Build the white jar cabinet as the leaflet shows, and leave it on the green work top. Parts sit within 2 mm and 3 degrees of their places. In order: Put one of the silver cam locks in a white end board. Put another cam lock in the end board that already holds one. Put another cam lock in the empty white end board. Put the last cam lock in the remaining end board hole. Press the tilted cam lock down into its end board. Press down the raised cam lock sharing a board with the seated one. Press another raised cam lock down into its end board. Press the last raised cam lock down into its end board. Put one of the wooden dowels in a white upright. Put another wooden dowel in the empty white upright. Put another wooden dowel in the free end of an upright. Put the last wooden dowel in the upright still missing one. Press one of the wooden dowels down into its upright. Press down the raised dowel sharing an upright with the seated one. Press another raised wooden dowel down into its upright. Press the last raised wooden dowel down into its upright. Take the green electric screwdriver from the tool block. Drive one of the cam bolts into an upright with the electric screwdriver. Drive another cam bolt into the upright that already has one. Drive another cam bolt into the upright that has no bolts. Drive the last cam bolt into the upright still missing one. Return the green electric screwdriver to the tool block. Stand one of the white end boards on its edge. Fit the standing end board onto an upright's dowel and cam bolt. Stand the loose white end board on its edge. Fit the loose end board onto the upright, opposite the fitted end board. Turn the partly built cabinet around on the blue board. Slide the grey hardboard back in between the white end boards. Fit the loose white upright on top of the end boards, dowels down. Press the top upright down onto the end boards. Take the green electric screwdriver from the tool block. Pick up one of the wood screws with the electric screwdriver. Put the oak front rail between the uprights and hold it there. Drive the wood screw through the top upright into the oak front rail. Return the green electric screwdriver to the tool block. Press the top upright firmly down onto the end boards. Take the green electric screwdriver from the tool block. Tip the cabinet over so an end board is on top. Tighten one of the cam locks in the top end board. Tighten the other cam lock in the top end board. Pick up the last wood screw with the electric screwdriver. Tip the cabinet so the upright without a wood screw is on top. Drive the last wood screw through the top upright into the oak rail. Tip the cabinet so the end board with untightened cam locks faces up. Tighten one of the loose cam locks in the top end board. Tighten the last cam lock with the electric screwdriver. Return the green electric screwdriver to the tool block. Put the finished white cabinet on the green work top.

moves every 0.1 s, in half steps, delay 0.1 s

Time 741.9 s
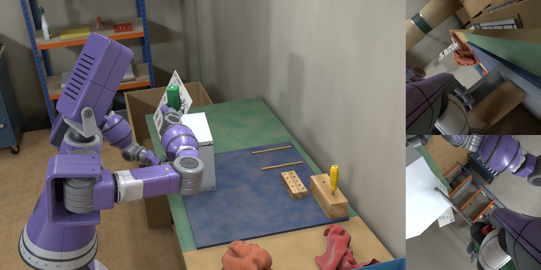C529 R470696664557494582420519557000t512546619i521550620m502550623r488551620e479694539 L461757655599499514486491599033t513480625i519432625m503432624r486434621e376688677

R497518503 L500506500500488503500
L500506500500488503500
hold
hold
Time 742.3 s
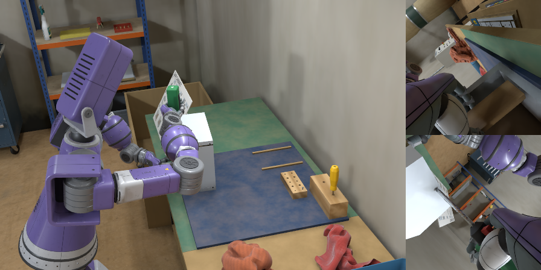C529 R469696664557494582420519557000t512546619i521550620m502550623r488551620e479694539 L461757654598499521479491597033t513480625i519432625m503432624r486434621e375687677

hold
hold
hold
hold
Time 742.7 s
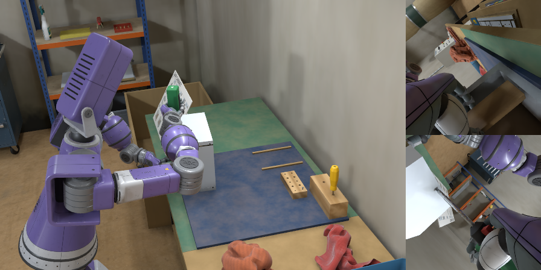C529 R469696664557494582420519557000t512546619i521550620m502550623r488551620e479694539 L461757654598499521479492597033t513480625i519432625m503432624r486434621e375688677

hold
hold
hold
hold
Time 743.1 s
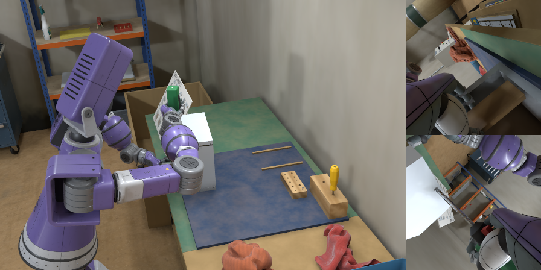C529 R469696664557494582420519557000t512546619i521550620m502550623r488551620e479694539 L461757654598499521479492597033t513480625i519432625m503432624r486434621e375688677

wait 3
R499520504
R499522504
R497524503
R497524503
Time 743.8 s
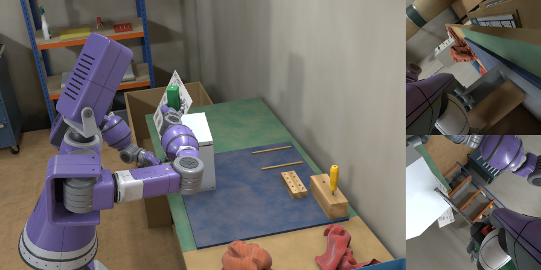C529 R469696664557494582420519557000t512546619i521550620m502550623r488551620e479694539 L461757654598499521479491597033t513480625i519432625m503432624r486434621e375688677

R499524504 Lt508447474m501510497
hold
R499524504
hold
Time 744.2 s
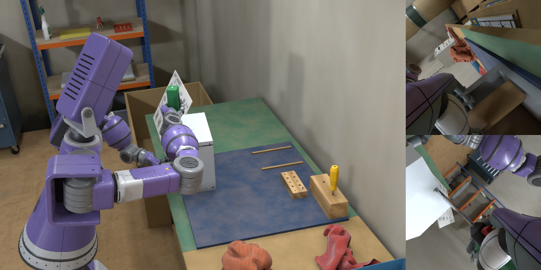C529 R469696664557495582420519557000t511546619i521550620m502551623r488551620e479694539 L461757654598499521479491597033t514480625i519432625m503432624r486434621e376688677

hold
L500506503
hold
hold
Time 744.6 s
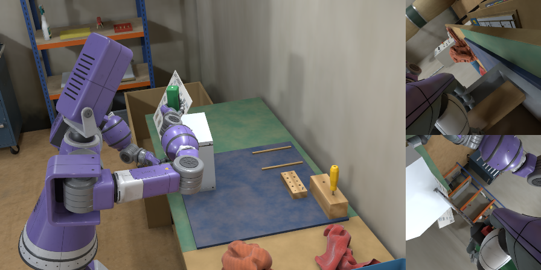C529 R469696664557495582420519557000t511546619i521550620m502551623r488551620e479694539 L461757654598499521479491597033t514480625i519432625m503432624r486434621e375688677

L502506501500492500500
L502506501500488500500
hold
R499526504
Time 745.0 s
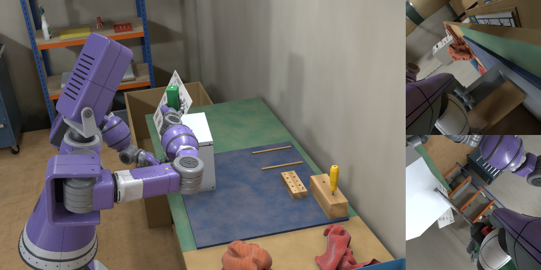C529 R469696664557495582420519556000t511546619i521550620m502551623r488552620e479694539 L461757654597498524476491597033t514481625i519432625m503432624r486434621e376688677

hold
hold
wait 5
R500528503
hold
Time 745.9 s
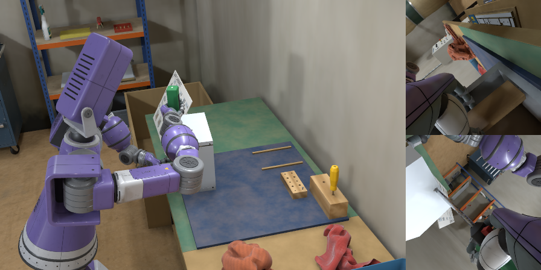C529 R469696664556495582420519556000t511546619i521550620m502551623r488552620e479693539 L461757654597498524476491597033t514481625i519432625m503432624r486434621e376688677

R499530504
R499532504
hold
L500504503
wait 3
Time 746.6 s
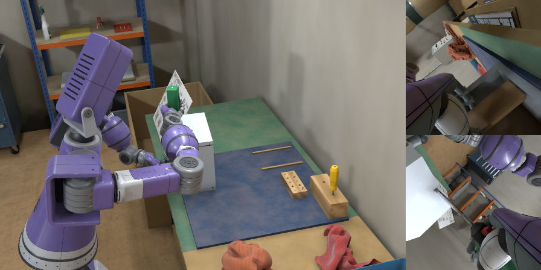C529 R469697664556495582419518556000t511546619i521550619m502551623r488552620e479694539 L461757654597499524476491597033t514481625i519432625m503432624r486434621e376688677

hold
hold
R499532502
R499534502
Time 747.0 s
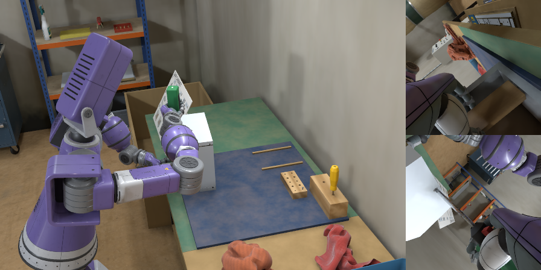C529 R469697664557495582420518557000t511546619i521550619m502551623r488552620e479694539 L461757654597499524476491597033t514481625i519432625m503432624r486434621e376688677

R500536503
hold
hold
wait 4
R499526504
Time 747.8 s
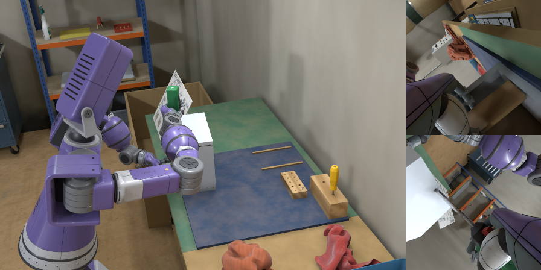C529 R469697664557495582420518557000t511546619i521550619m502551623r488552620e479694539 L461757654597499524476491597033t514481625i519432625m503432624r486434621e376688677

R499516504
R497508503
R499500502
R497494500
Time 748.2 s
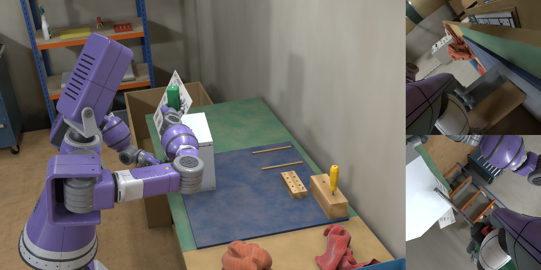C529 R469697664557496582420519557000t512546619i521550619m502551623r488552620e479693539 L461757654597499524476491597033t514480625i519432625m503432624r486434621e376688677

R496486502
R495476503
R496468502
R502464501503502503500 Lt506447473i501532487m500510497r501504500
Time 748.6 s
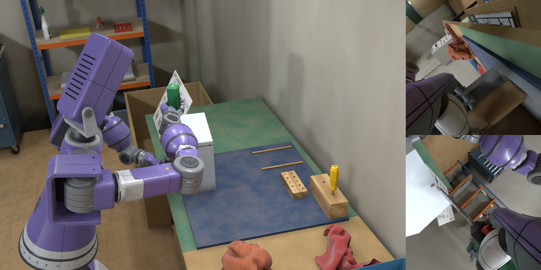C529 R469695664558494581421519558000t513546619i521551620m502550623r488551619e479693540 L461757654597499525475491597033t514480625i519432625m503432624r486434621e375688677

R503460500
R502472501t508534478i499488494
Lr501506499
hold
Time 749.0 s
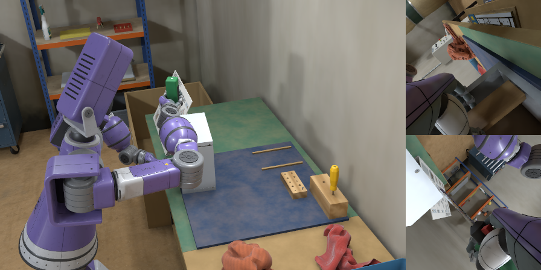C529 R469686664559492581421517559000t513546619i522551620m502550623r488551619e479689540 L461757654597499525475491597033t514480625i520431625m502432625r487433622e375688677

Ri495491496
hold
hold
R502504501t506533479i497487494
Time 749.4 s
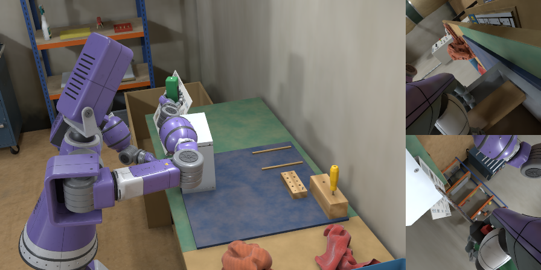C529 R469686664559492581421517559000t514547618i523551620m502550622r488551619e479689540 L461757654597499525475492597033t514480625i520431625m502432625r487433622e375688677

R503504500
hold
hold
hold
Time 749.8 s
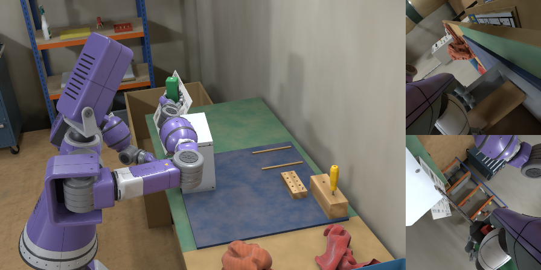C529 R469687664559492580421517559000t514547618i524550620m502550622r488551619e479689540 L461757654597499525475492597033t514480625i520431625m502432625r487433622e376688677

R502502501 L499504502t502470491i500517495m500505498r500504499
Lt501500500i500501500m500501500r500501500
L496504505t500501500i500499500m500499500r500499500
L495504506t500501500i500498500m500498500r500498500
L488502505t500501500i500498500m500498500r500497500
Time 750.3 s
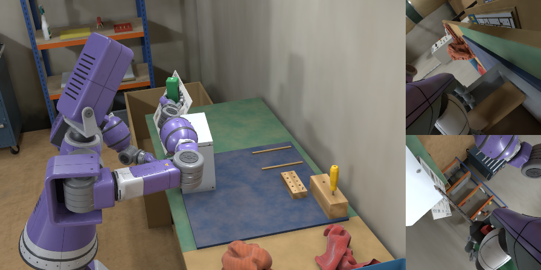C529 R470687664559492580421517559000t514547618i524550620m502550622r488551619e479689540 L461757654597499525475491596038t514483625i520429625m502430625r487432622e376688677

L480502502t500502500i500499500m500498500r500497500
L474500499t501506499i501493500m501492500r501491499
Ri495487493m503490495 L474500499500498500500t501508499i501487499m501486499r501487499
L476500498t501505500m502489500r501490499
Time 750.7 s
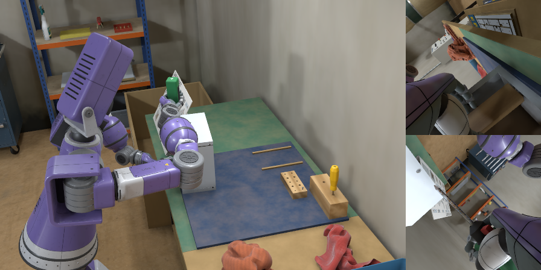C529 R470687664559492581421517559000t514547618i524550620m502550622r488551620e479689540 L457758655597499526474491596047t514486624i520424626m502424625r487425622e374687677

L479500498t500501500i501496500m501496500r500495500
L487500497i500503500m501502500
Rt504532479 Lm500503500
Lt500499500
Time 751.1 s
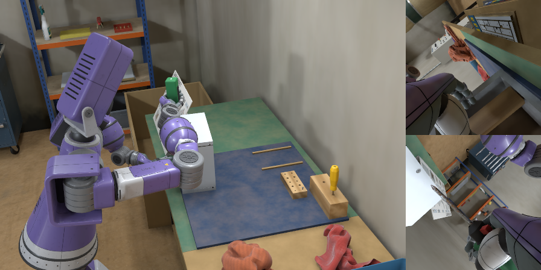C529 R470687664559492581421517559000t515546619i524550620m506551623r488552620e479689540 L453758654596499526474491596056t515489624i521417625m504417625r487418622e372686677

L500500500r500501500
R501496498 L497500500
R509480492499502502500 L486500498
R524464481499508502500 L475502495
R548470462500516500500 L473500495
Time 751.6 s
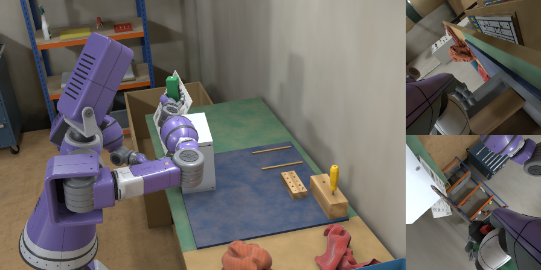C529 R471684663560493580422517560000t515547618i524550620m506551623r488553620e480688539 L451758654596499526474491596054t515488624i521419625m504419625r487418622e372685677

R570486444500522500500e521488450 L474496497
R581496438500524500500 L481472497493502499500
R585498436500526500500 L486444498483502499500
R581500438499526502500t503532480r501495498 L484416500473504498500
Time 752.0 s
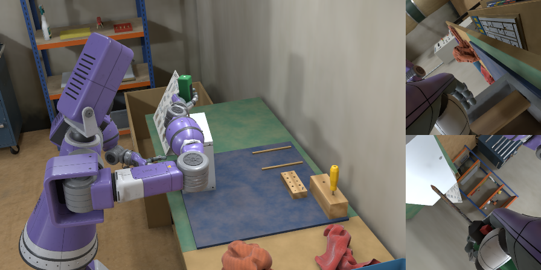C529 R486682651571492570432517572000t515547618i524550620m506551623r488553620e484685530 L447754653597500526474495597054t515488624i521419625m504419625r487418622e369683676

R582500436499526502500 L482398500467504496500
R582498436502526501500 L484388500464506493500e435438469
R584500437502526501500r500497499 L487388500463506495500e443440465
R581500440500526500500 L499390502463506495500e456446468
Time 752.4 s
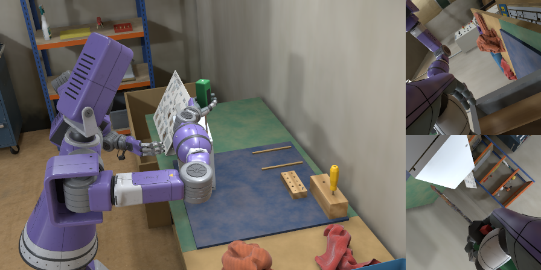C529 R504682637583492555446516583000t515546618i524550620m507551623r489552619e486687519 L443732653597503522477518596054t515488624i521419625m504419625r487418622e357670671

R584500437500526500500 L513390500463506495500e468452470
R584498437502526501500 L534392503464504493500e478468479
R585502436500528503500 L550398503463504495500e489482488
R583496439500526500500 L561406505465504494500e498498499
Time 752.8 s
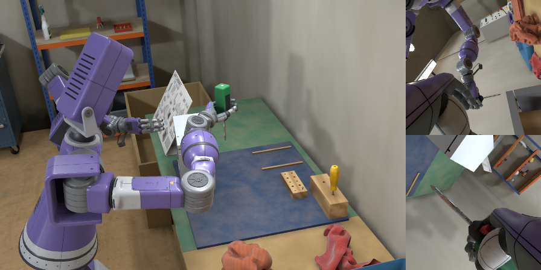C529 R522682624592492539463516592000t515547618i524550620m507552623r489553620e487689511 L448710653598506518481544588054t515488624i521419625m504419625r487418622e349660665

R586502439499526502500 L569410505465504494500e506508505
R584500440502526501500 L571412505465504494500e514516512
R584498437502526501500 L573410504465504494500e516522516
R581498438500526500500 L570414504465504494500
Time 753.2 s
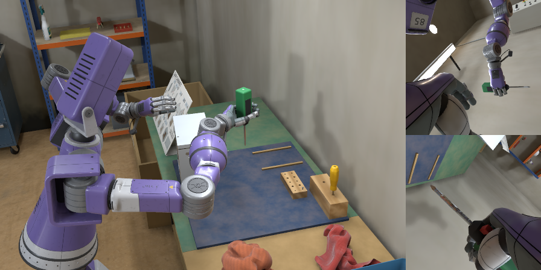C529 R540682610598492521481515597000t515547618i524550620m507552623r489553620e487689505 L462691654599507513486565575054t515488624i521419625m504419625r487418622e350661665

R585498436500526500500 L571412505465504494500
R584500440502526501500m498487494 L571412505465504494500
R586500439502526501500 L573412506467504496500
R583498439502526501500 L573414506467504496500
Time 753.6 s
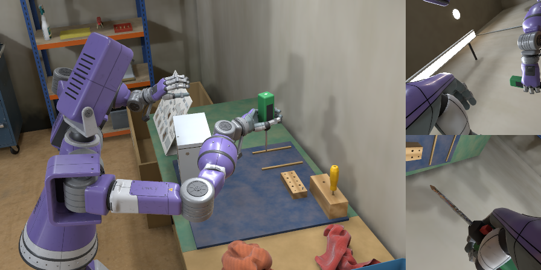C529 R558682596600492502499514599000t515546619i524550620m507552623r489553620e487690502 L477672655599507508490582557054t515488624i521419625m504419625r487418622e356666670

R579498441500524500500 L569416505467502496500
R566498453500520500500m497486492 L557432504473502495500
R548498465500516500500 L541450504480502496500
R524498481 L521474502
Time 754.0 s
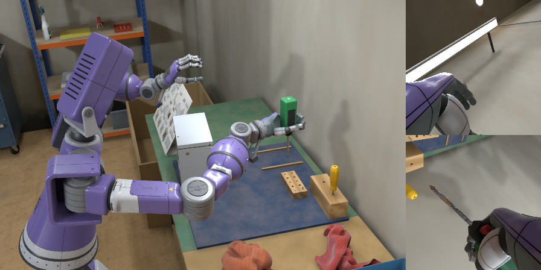C529 R574682584599492486515514598000t515546618i524550620m506551623r489553620e487689503 L490657655600505503494592538054t515488624i521419625m504419625r487418622e367673675

Rm499488494r500496498 L507490501
hold
hold
R500500500500500503500
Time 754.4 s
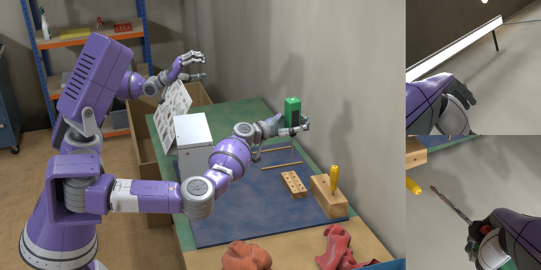C529 R575682583598492484517514597000t515547618i524550620m507552623r489552619e487689504 L492654656600505503494593536054t515488624i521419625m504419625r487418622e370675676

Rm498487493r500498500
R500498500 L500502500
L502502501
Ri496487493m500488495r501496499
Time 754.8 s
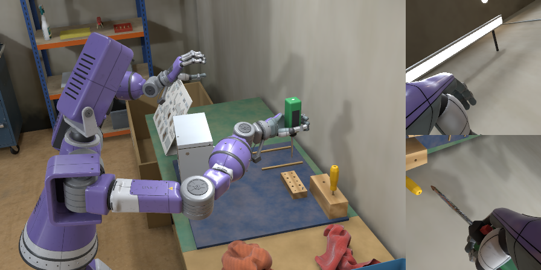C529 R575682582598492484517514597000t514547618i524550620m505551622r489553620e487689504 L492654656600505503494593536054t515488624i521419625m504419625r487418622e370675676

hold
Rt504531481m501490496
Rm503492497r500497499
B501501500
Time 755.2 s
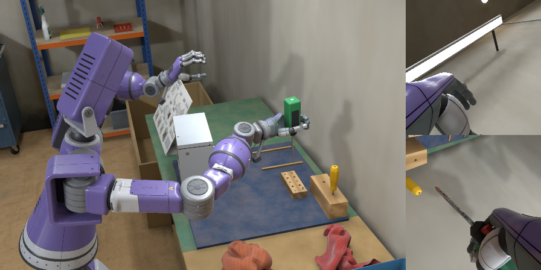C529 R575682583598492484517514597000t512546618i520551620m503551623r489552619e487689504 L492655656600505503494593536054t515488624i521419625m504419625r487418622e370675676

Rm501489494 B502505500
B505511500
B507518500
Rm502490496 B510523500
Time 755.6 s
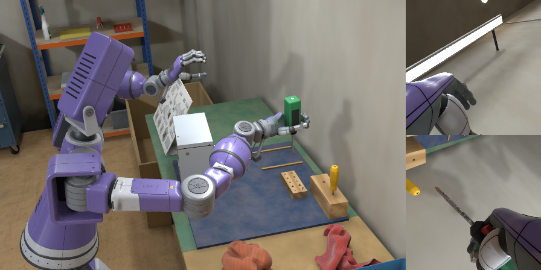C529 R576681585598492484517514597000t511547618i520551620m503551623r488551619e488689506 L493654658600505503494593536054t515488624i521419625m504419625r487418622e371675678

B512527500
B513531500
B514535500
Rm502489494 B515536499
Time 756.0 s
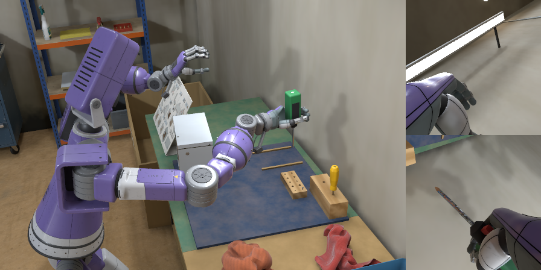C529 R579682598598493484517514597000t511547618i520551620m503552623r488551619e490689518 L495655671600505503494593536054t515488624i521419625m504419625r487418622e373675690

B516538499
Rm501488494 B516537500
Rm499484491 B515536500
L498500499 B514533500
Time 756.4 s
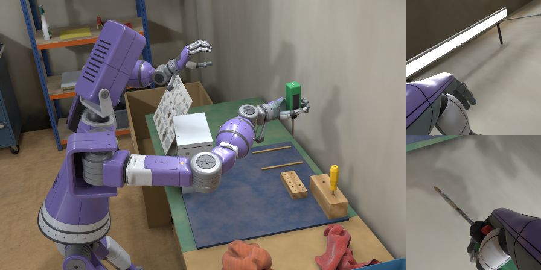C529 R582682615598492484517514597000t512546618i520550620m507553624r488552619e493689534 L498655689600505503494593536054t515488624i521419625m504419625r487418622e376675707

B512530500
Rm501487494 B510525500
B508520500
Rm502489495 B507515500
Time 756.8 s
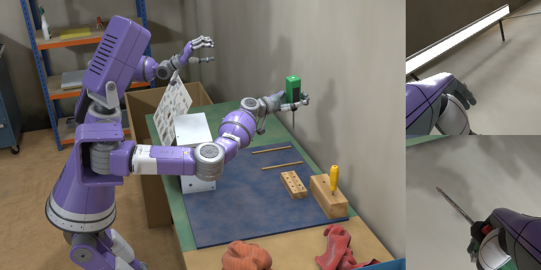C529 R584682628598492483518515597000t511546618i519551620m502552623r488551619e495689548 L501655702600505503494593536054t515488624i521419625m504419625r487418622e378675720

Rt508532481m503491496 B504510500
hold
Rm501486493
hold
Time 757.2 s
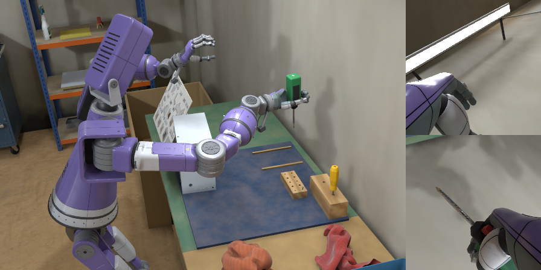C529 R584682632598492483518515597000t511546618i520551620m504553624r488551619e496689553 L501655705600505503494593536054t515488624i521419625m504419625r487418622e379675725

hold
R500500503502500501500
Rm501488494r500498500
hold
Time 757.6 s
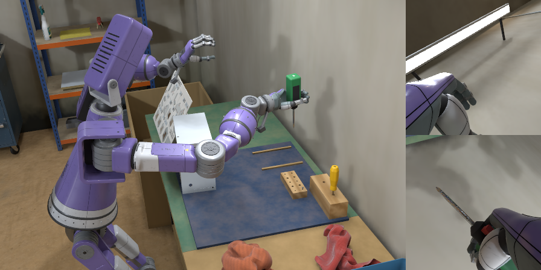C529 R584682631598493483517514597000t511546618i520551620m503552623r488551619e496689552 L501655705600505503494593536054t515488624i521419625m504419625r487418622e379675725

hold
Rm503492496r501497499
hold
hold
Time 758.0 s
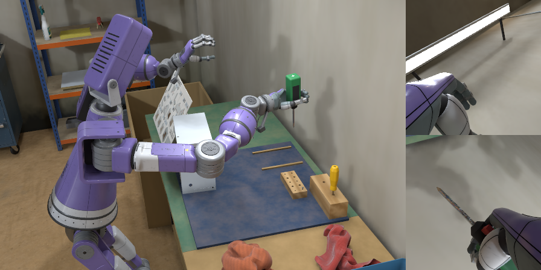C529 R584682631598493483518514597000t511546618i519551620m502552623r488551620e496689553 L501655705600505503494593536054t515488624i521419625m504419625r487418622e379675725

R500508500m502489495 L500506500
R503524500500500503500e506536502 L504522501499500502500e503506500
R504542501e512564502 L507538501e506516500
R503558503499500504500e516582500 L507552501500500503500e504524498
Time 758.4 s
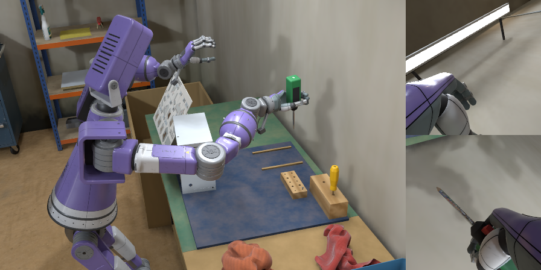C529 R585686631598494483517514598000t511547618i519551620m502552623r488551620e496692553 L502658705600506503493593535054t515488624i521419625m504419625r487418622e379675725

R500546500e513580500 L499546502e500524497
R498548499e510578501 L496552499e501524496
R497542500e510568501 L496542499e501524496
R497536500e510560501 L498538499e501526496
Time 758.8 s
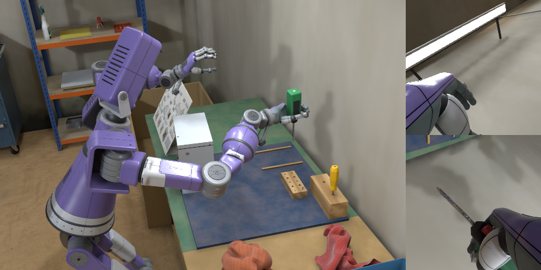C529 R585697631598495483517514597000t511547618i519551620m502552623r488551620e499710553 L502668705600507503493593536054t515488624i521419625m504419625r487418622e380681725

R498534499e510556501 L498538499e501528496
R498534499e509556502 L497536500e501530496
R500536500e507556504 L497538500e501530496
R499534502501500498500e505554504 L498538499e501530496
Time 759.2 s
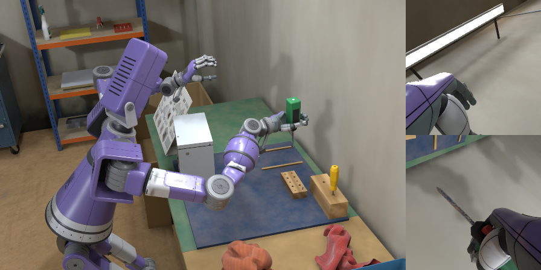C529 R585706631598495483517514597000t511547618i519551620m502552623r488551620e501722553 L502678705600506503493593536054t515488624i521419625m504419625r487418622e380687724

R497534500e505552504 L498538499e501530496
R497532500e505552504 L497536500e500530497
R498532499500500500500e503552505 L497536500500500497500e500532497
R500532500e503552505 L497536500e501530498
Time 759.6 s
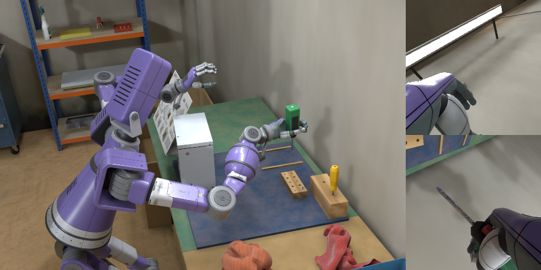C529 R584713631598494484517514598000t511547618i519551620m502552623r488551620e502734554 L502686705600506503493593536054t515488624i521419625m504419625r487418622e380693723

R499528502e505548507 L498530499e498530496
R497514500501500498500e504538508 L498516499e497524495
R497500500t508531481r500498500e500520506 Le497512497
L497498500
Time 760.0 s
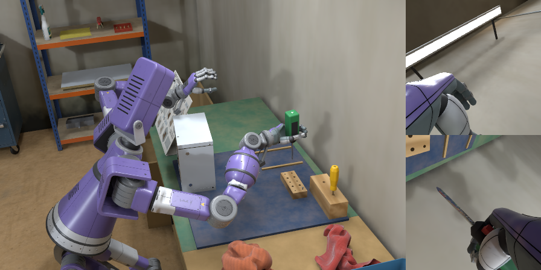C529 R584718631598493483517513598000t511547618i519551620m502552623r488551620e502744555 L501691705600505503494593536054t515488624i521419625m504419625r487418622e380699722

hold
hold
hold
R523506488497508503500 L500502500
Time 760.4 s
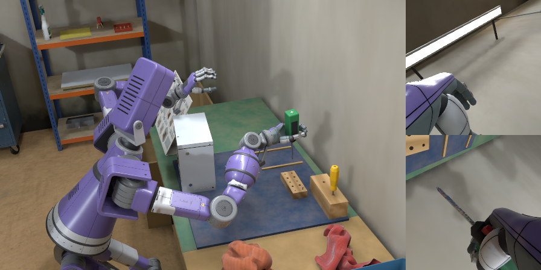C529 R584718632598492483517513598000t511546618i519551620m502552623r488552620e502744556 L501691705600505503494593536054t515488624i521419625m504419625r487418622e380699722

R550510474496518505500
R574512465495528506500
R589516460494532508500
R595518455494534508500
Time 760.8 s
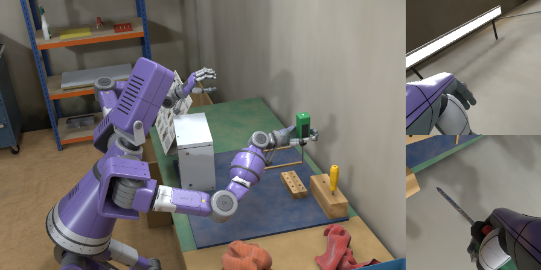C529 R596720625595495469531517593000t511546618i519551620m502552623r488552620e503742560 L501691705600505503494593536054t515488624i521419625m504419625r487418622e380699722

R593522455494534508500
R565538469496524505500
R537554481497512503500
R515556492499504502500
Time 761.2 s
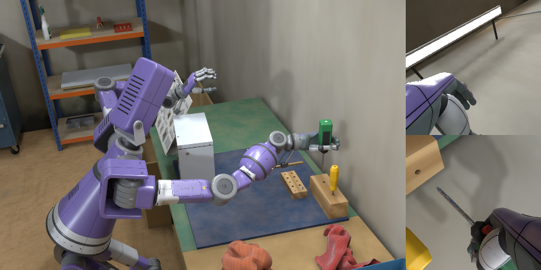C529 R611725617587497452548522585000t511546618i519551620m502552623r488552620e504734572 L501691705600505503494593536054t515488624i521419625m504419625r487418622e380699722

R504542498
R502524501
R499508502502500501500
hold
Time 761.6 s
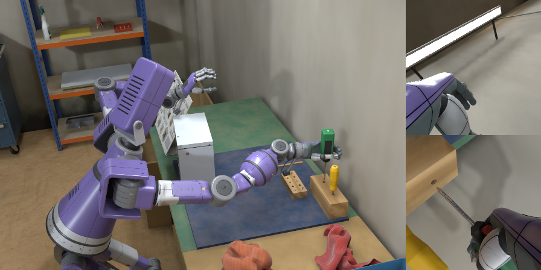C529 R613734616587496450549523584000t511546618i519551620m502552623r488552620e503737574 L501691705600505503494593536054t515488624i521419625m504419625r487418622e380699722

hold
R500498500
hold
R502502501
R500508503
R500514503t509531482
